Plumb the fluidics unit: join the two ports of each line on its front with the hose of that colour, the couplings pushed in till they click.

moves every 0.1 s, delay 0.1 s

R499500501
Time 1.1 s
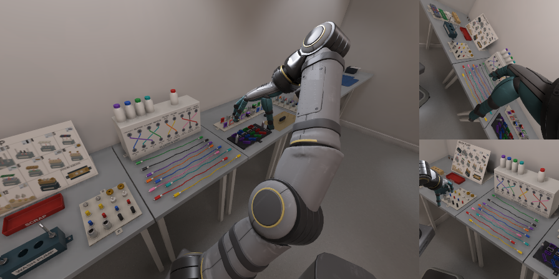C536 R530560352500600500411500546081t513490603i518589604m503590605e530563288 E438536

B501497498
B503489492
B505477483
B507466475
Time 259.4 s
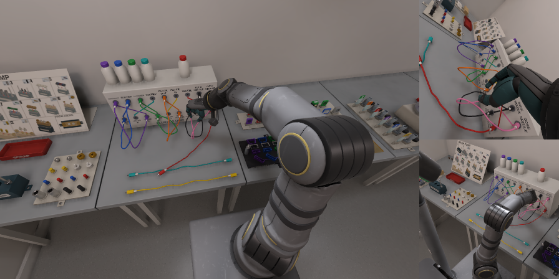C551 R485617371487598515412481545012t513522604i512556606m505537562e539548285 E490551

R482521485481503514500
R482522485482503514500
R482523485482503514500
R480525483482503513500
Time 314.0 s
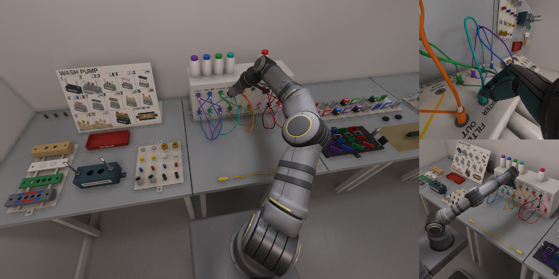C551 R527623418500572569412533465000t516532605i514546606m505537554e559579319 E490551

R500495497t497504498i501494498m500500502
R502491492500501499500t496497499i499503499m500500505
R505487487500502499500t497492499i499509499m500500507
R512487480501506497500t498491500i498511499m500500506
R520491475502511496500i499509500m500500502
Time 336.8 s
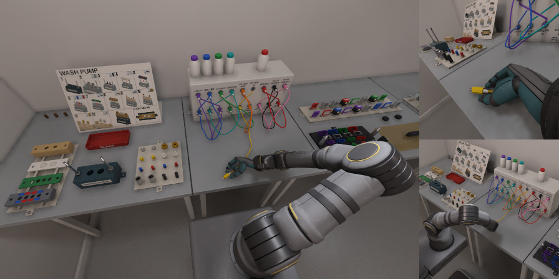C551 R522666338433559455448507585011t513523605i513555605m505537562e583576294 E490551

hold
Rt500507500i500495500
hold
Rt500507500i500495500
Rt500506500i500494500
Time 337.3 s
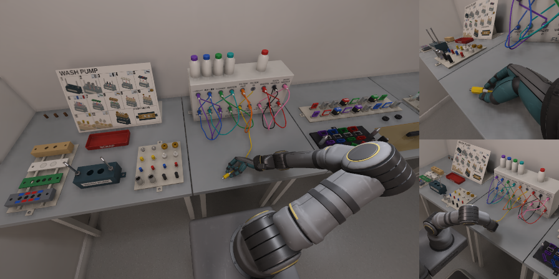C551 R522666339433559455448507585004t513528605i514552606m505537562e584576294 E490551

Rt500506500i500494500
Rt500506500i500493500
Rt500504499i500495499
Rt500506497i500493497m500500499
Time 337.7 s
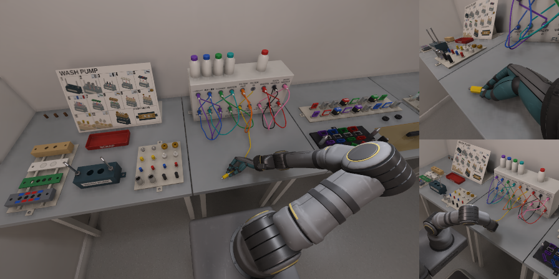C551 R522666339433559455448507585000t513532606i514549607m505537562e583576294 E490551

Rt500512496i501487496m500500497
hold
Rm500500497
Rm500500497
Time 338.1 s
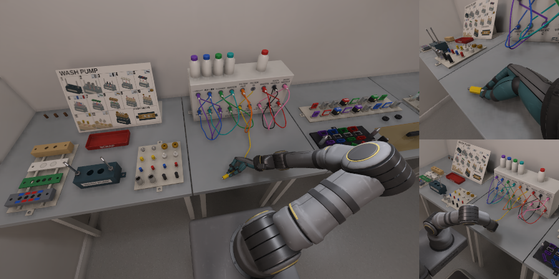C551 R522666338433559455448507585000t513531606i513546606m505537560e583576294 E490551

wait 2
Rt500511497i501491497m500500499
R500500500t500504498i501498498m500500502
R499501500t500497499i500504499m500500504
Rt500495499i500506499m500500505
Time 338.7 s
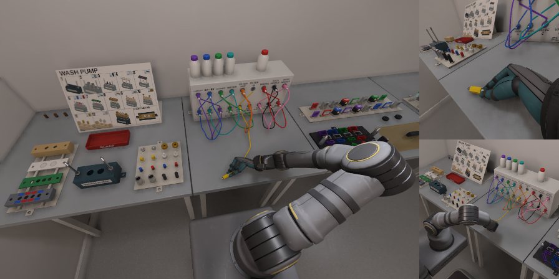C551 R522666338433559455448507585000t513531606i513546606m505537557e583576294 E490551

Rt500494499i499506499
R499501500i499507500
hold
Rt500499500i499507501
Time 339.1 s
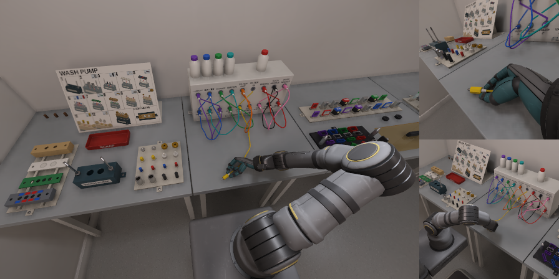C551 R522666338433559455448507585005t513526604i514550604m505537562e583576294 E490551

Rt500501500i499506501
Rt500506499i499500500m500499499
Rt500508498i500497499m500500497
Ri500497500
Rt500503499m500500497
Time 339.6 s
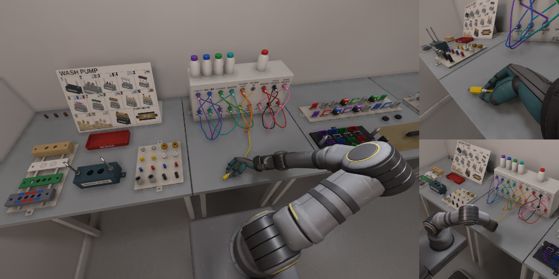C551 R522666338433559455448507585002t513529604i513551604m506537561e584576294 E490551

Rm500500497
R500501500t500502500i500498500
Rm500500497
hold
Rt500503499i500497499m500500498
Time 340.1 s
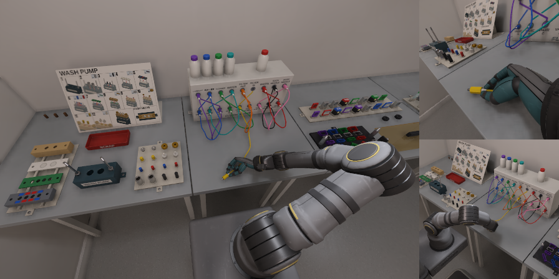C551 R522666338433559455448507585000t513532603i514549604m506537556e584576294 E490551

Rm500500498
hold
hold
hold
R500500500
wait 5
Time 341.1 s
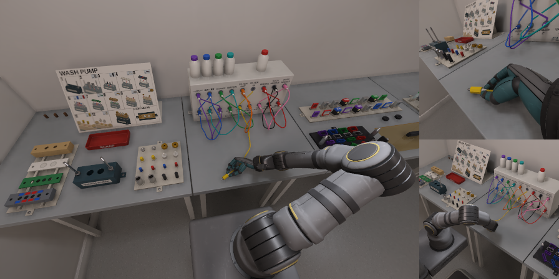C551 R522666338433559455448507585000t513532603i514548604m506537554e584576294 E490551

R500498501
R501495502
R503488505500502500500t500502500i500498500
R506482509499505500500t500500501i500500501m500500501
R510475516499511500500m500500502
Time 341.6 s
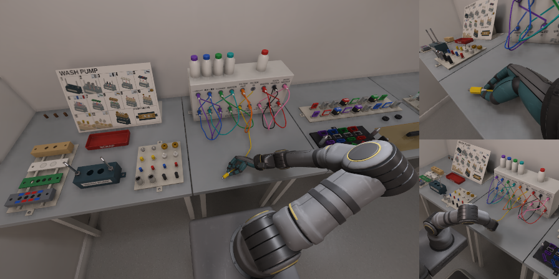C551 R522664339433559455449507586000t513532603i513549604m506537554e583575294 E490551

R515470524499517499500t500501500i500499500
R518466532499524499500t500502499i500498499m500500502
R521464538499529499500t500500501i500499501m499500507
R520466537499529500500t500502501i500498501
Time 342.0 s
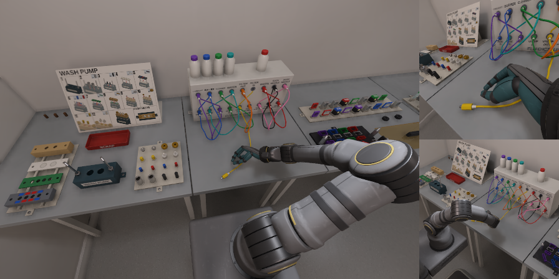C551 R527653348426560470468509594000t513533603i514547604m506537556e580568288 E490551

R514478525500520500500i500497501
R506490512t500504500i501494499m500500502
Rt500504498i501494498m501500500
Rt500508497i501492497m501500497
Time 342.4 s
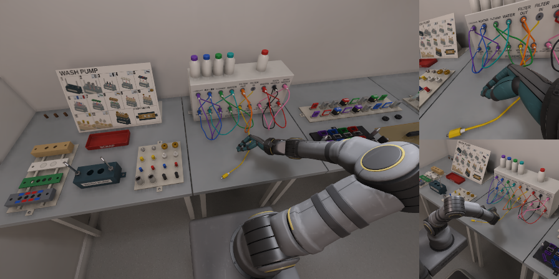C551 R531646357421560486490509599000t513534605i514545606m505537562e576562283 E490551

Rt500505499i500495499m500500497
R500501500500499500500t500503499i500497499
R499502498500497500500t501496500i500503500m500500501
R498505495500494500500t500490500i499509500m500500502
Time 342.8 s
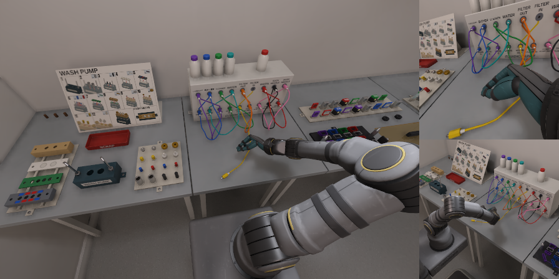C551 R531646357421560486489509599000t512535605i514544606m505537560e576562283 E490551

R497508492500491500500t500489500i499511500m500500503
R495512489500487500500t500491500
R494515485501484501500m500500501
R493517483501482501500
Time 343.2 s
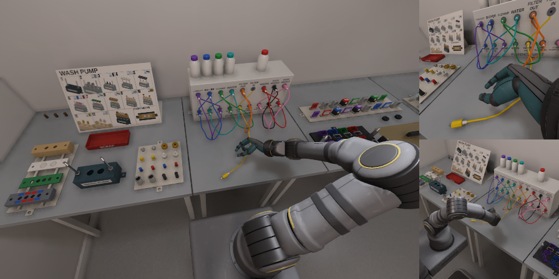C551 R530649353423560477478509597008t513524604i513554605m505537563e577564285 E490551

R493518482501481501500i500501500
R493517483500481500500
R493516485500483500500
R493514488500487500500
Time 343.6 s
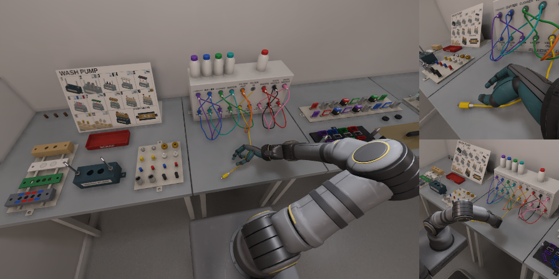C551 R528655347429559461457507590010t513523604i513555605m505537563e580569290 E490551

R493511490500491500500
R495508493500495500500
R496506496
R497505498500499500500
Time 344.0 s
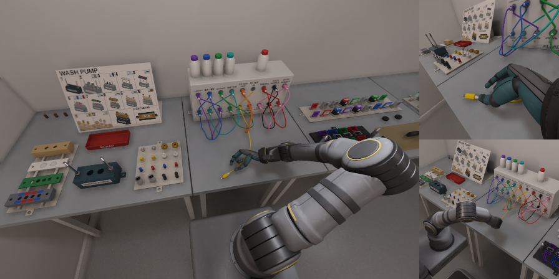C551 R526659343433559454448507585010t513523604i513555605m505537563e581572293 E490551

R498503499
hold
R499500500
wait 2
R497501498
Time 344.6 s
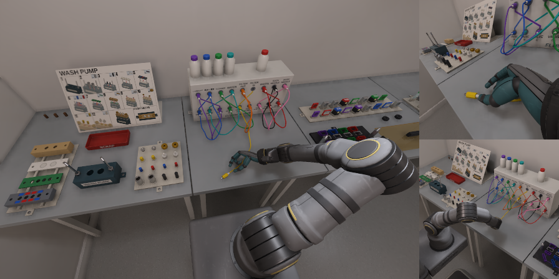C551 R525660342434559454447507585010t513523604i513555605m505537563e581573294 E490551

R494503495
R491507492
R489510490
R490512492
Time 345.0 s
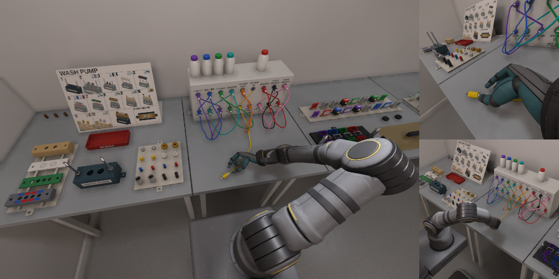C551 R524661341434559454447507585010t513523604i513555605m505537563e582573294 E490551

R492512494
R496510497
R498507499
hold
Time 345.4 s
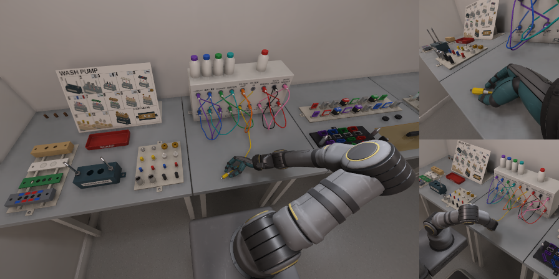C551 R521665338434559454447507585010t513523604i513555605m505537563e583576294 E490551

hold
R500502500i499501500
hold
Ri499502500
Rt500502500i499499500
Rt500505500i499497500
hold
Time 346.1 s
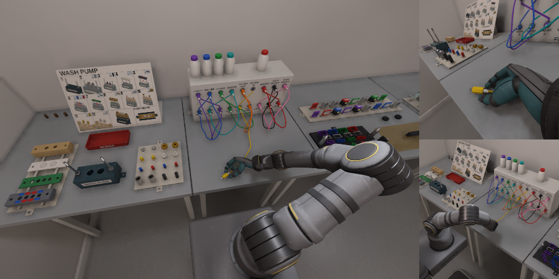C551 R521666339433559454447507585009t513524604i514555605m505537563e583576295 E490551

Rt500504500i500496500
Rt500504500i500496500
Rt500504500i500495500
Rt500504500i500495500
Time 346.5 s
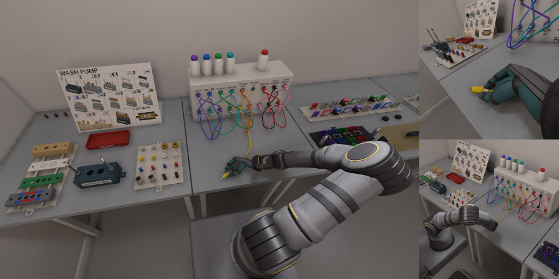C551 R521666339433559454447506585003t513529604i514552606m505537563e583576295 E490551

Rt500504500i500494500
Rt500504500i500494500
Rt500505500i500498499
Rt500503499i500494498m500500499
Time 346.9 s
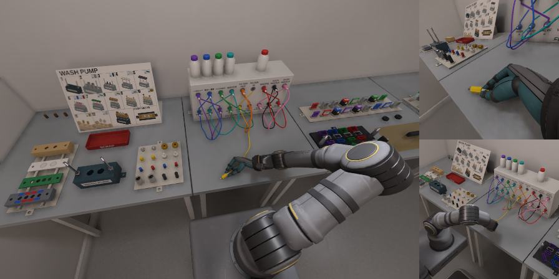C551 R521666339433559454447507585000t513532605i514549607m505537563e583576295 E490551

Rt501507497i501491496m500500497
Rt500508497i501489497
Rm500500497
Rm500500497
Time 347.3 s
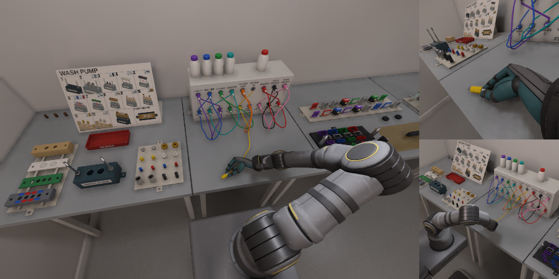C551 R521666338434559454447507585000t513532605i514547606m505537560e583576295 E490551

hold
hold
R500499500m500500497
R501496501
R503489505500502500500
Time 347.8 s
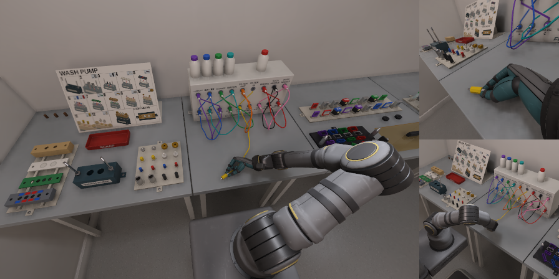C551 R521666338434559454447507585000t513532605i514547606m505537556e583576295 E490551

R506482509500505500500t501508498i501492497
R511475517499511499500t501506498i501494498
R515470524499517499500m500500501
R519465532499524499500
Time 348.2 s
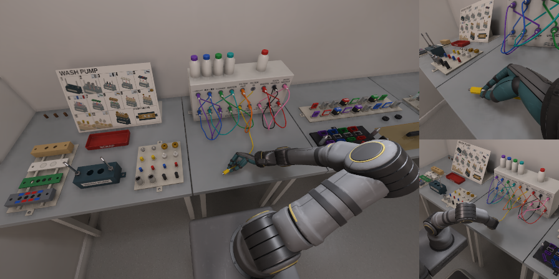C551 R523659342431559459454508589000t513532605i514547606m505537555e582572292 E490551

R522463538499529500500m500500502
R524462541499532500500
R524462543499534500500
R523463543499534500500t501507498i501493498
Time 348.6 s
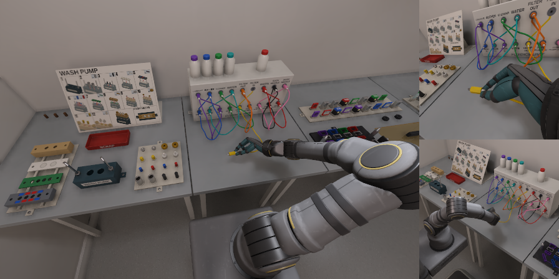C551 R530647356421560484486509599000t513531605i514547606m505537557e577564284 E490551

R523463543498534500500t501508498i501492498m500500499
R523464544498533500500i501491497
R523464544499534500500t501509498m500500498
R523465545499534500500i501491497
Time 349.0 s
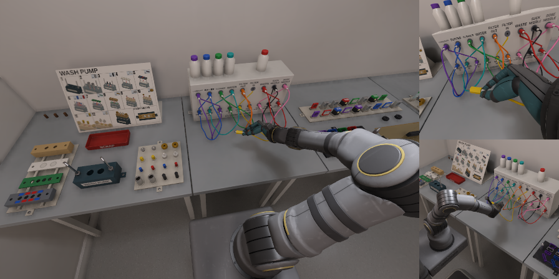C551 R538634372421560514526512596000t513531605i514546606m505537556e569556279 E490551

R523466545499534500500t501510497
R522467545499532501500
R521470543498531501500e476492514
R517476536499525501500e470492516
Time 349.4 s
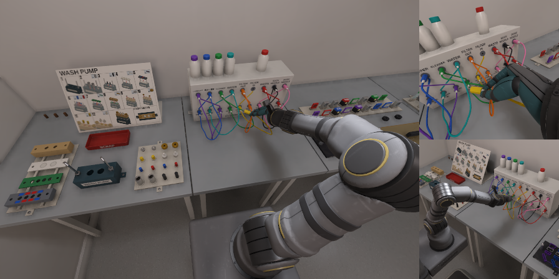C551 R546623388432560543561513578000t513532605i514547606m505537555e562552280 E490551

R512482527500519500500e468492515
R508487519500514500500e470494513
R507489515500511500500t500508497m500501499e470495512
R506490515500510500500t500506498i501493498m500501500e469497512
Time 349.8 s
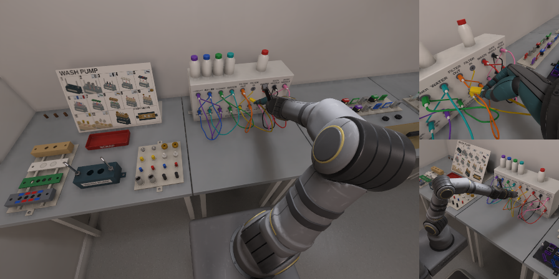C551 R551617398443560556577515562000t513532605i514547606m505537555e552550285 E490551

R506490515500510500500m500500501e469499513
R505492515499511500500m500499502
R505495514499513500500
R504499514499514500500
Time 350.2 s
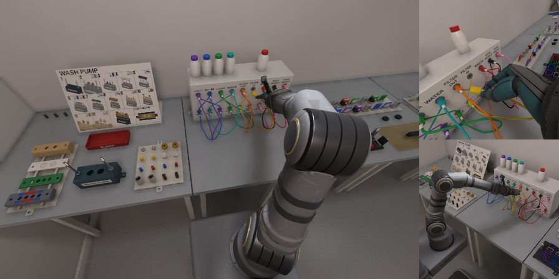C551 R553614403450560562584515552000t512532605i514547606m505537556e541549289 E490551

R504500514500515500500
R504500514500515500500e460511518
R503506516500519500500e448520524
R501516518499525501500e430538532
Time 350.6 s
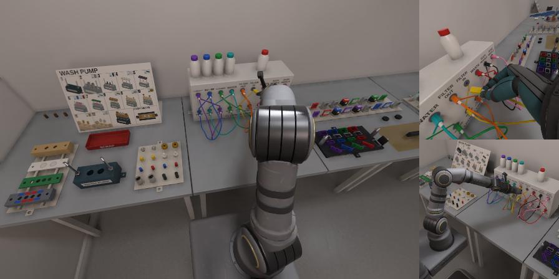C551 R555614408461561569591516537000t512532605i514547606m505537556e528552295 E490551

R497522519500528500500
R494521519501526500500
R494517516501520500500
R496514513501514500500t501508498i501492497
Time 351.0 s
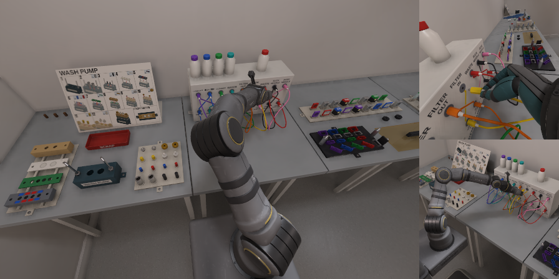C551 R555621414483561577598517508000t512532605i514547606m505537556e505566306 E490551

R499509509500509500500i501491497
R499505505
R500502503t500507498i501493498
hold
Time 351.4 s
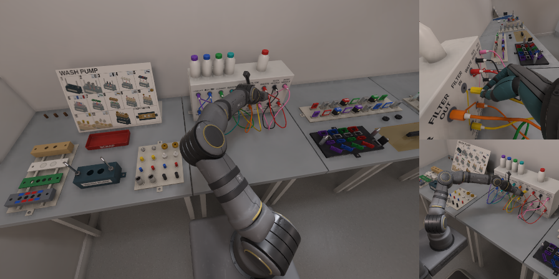C551 R554624417491561579599517498000t512532605i513547606m505537556e497578310 E490551

hold
Rt501507498
hold
hold
hold
